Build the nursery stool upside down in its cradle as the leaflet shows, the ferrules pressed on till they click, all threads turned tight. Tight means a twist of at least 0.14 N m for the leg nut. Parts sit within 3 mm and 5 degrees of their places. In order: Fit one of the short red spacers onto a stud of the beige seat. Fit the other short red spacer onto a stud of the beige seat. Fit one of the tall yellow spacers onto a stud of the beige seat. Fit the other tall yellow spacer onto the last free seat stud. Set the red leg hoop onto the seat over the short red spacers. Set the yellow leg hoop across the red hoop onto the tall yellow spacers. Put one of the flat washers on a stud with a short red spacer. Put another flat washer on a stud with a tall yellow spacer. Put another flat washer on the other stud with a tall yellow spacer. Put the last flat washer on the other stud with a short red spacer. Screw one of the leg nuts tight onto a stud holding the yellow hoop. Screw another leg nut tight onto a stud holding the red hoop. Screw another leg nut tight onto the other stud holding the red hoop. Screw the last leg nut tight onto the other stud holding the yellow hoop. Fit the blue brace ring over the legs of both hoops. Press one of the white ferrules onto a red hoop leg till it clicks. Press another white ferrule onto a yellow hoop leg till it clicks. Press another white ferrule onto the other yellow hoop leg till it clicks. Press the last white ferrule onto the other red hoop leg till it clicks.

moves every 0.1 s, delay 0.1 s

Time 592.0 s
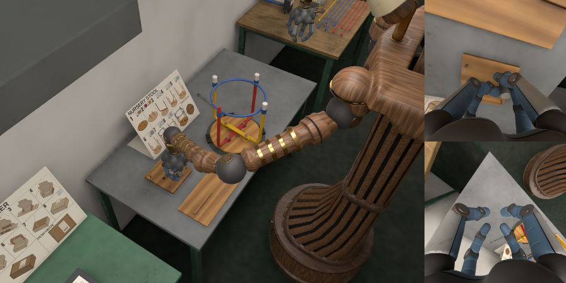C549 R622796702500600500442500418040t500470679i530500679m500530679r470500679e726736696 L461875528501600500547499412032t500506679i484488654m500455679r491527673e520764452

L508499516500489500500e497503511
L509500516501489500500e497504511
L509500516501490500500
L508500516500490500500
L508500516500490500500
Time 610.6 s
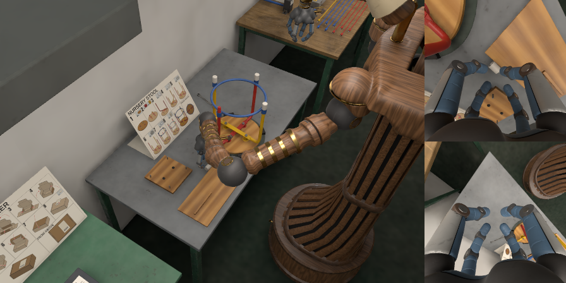C549 R622796702500600500442500418040t500470679i530500679m500530679r470500679e726736696 L498873548501600501583500444035t500527679i537500678m500473679r454500682e522769451

Li506500501r491500502
Li505500501r491500501
Lr491500501
Lr491500501
Lr491500501
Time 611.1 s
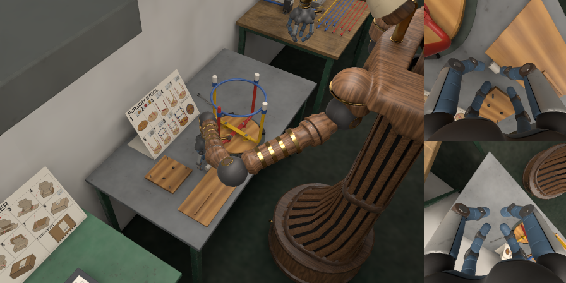C549 R622796702500600500442500418040t500470679i530500679m500530679r470500679e726736696 L498873548501600501583500444035t500527679i544500679m500473679r441500684e522769451

L500500499r491500500
L500503499500501498500r491500500
L499506499501501496500r491500500
L499506499501501495500r491500500
L499506498501501495500r490500500
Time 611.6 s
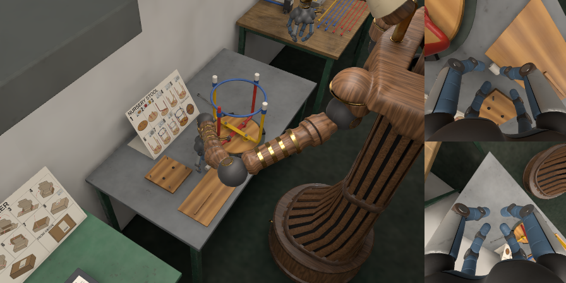C549 R622796703500600500442500418040t500470679i530500679m500530679r470500679e726736696 L498875548505600501582497443035t500527679i544500679m500473679r427500685e522770452

L499506498501501495500r490500499
L499506498501501495500r490500499
L499506499501501495500r490500499
L499507499501501495500r490500498
L499507498501500496500r491500498
